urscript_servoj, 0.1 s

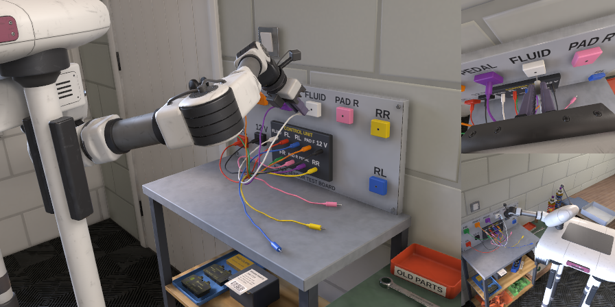R joints 88 102 -81 109 -108 63 50, 779 -298 243, 66 -25 -71, -35 -94 0, 11. Torso joints 593. Camera -344 -784 572, 79 51 -34, 52 -85 -7
servoj([1.5325, 1.7830, -1.4101, 1.8986, -1.8839, 1.1000, 0.8699])
rq_move(229)
set_torso([0.593])

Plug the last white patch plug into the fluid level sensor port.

servoj([1.5097, 1.7812, -1.4168, 1.8652, -1.8860, 1.0951, 0.8593])
rq_move(255)
